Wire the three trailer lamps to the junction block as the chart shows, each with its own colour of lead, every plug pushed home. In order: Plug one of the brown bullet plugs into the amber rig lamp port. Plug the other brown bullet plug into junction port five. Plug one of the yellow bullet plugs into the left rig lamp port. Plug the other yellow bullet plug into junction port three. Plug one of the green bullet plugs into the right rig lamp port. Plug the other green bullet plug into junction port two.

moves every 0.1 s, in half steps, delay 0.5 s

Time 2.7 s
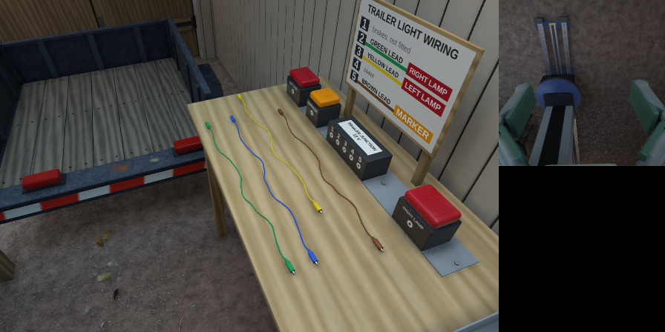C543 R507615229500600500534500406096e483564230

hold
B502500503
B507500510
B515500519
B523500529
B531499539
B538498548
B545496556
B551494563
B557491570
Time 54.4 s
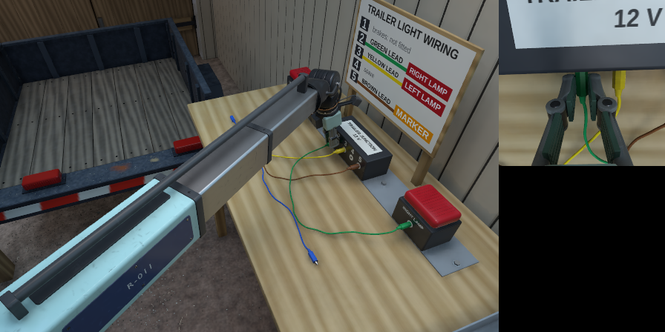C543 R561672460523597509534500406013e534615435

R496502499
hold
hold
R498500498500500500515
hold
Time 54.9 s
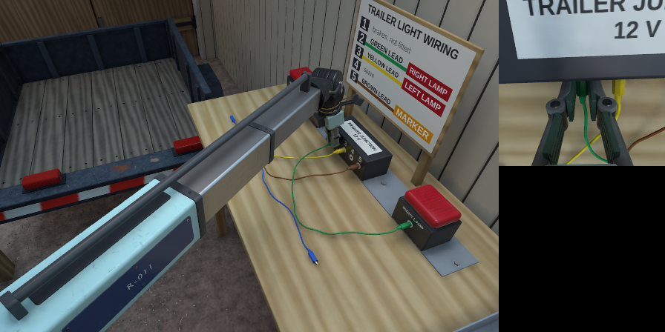C543 R562672460524597509534500406013e534615435

hold
hold
R500490500
R498470498
R489442496500500500517
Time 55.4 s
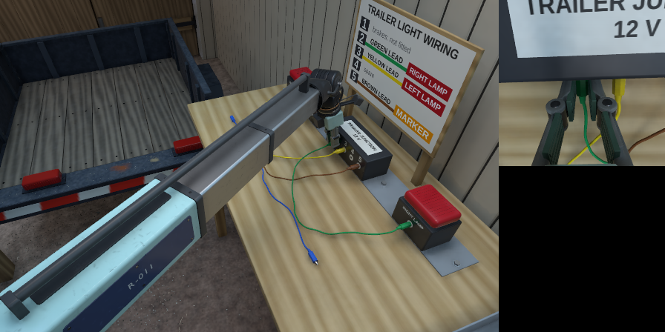C543 R562672460524597509534500406024e534616435

R474416491
R452404482500500500539
R428404475
R415414469500500500540
R411430468
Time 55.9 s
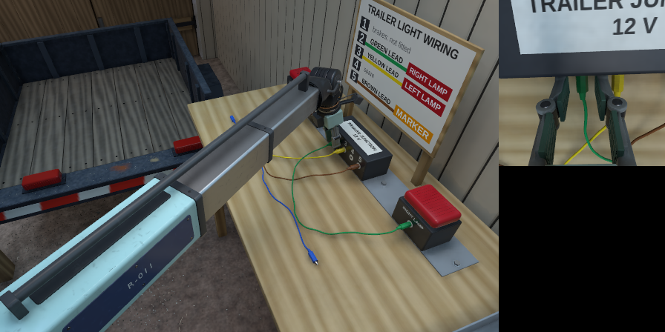C543 R561668460524597509534500406039e533612434

R428452475
R456472484
hold
hold
hold
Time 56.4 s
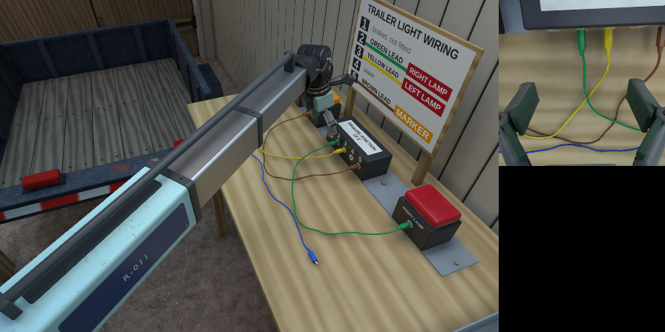C543 R548650455524597509534500406096e521596429

hold
hold
hold
hold
hold
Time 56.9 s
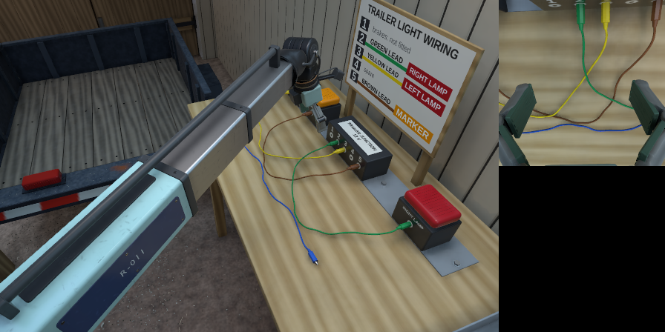C543 R543647453524597509534500406096e516593427

hold
hold
hold
hold
hold
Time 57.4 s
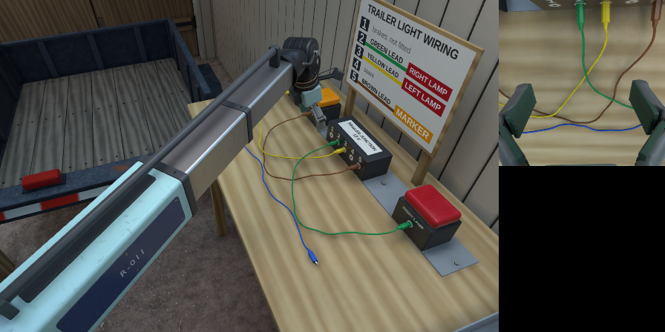C543 R543647453524597509534500406096e516593427

done
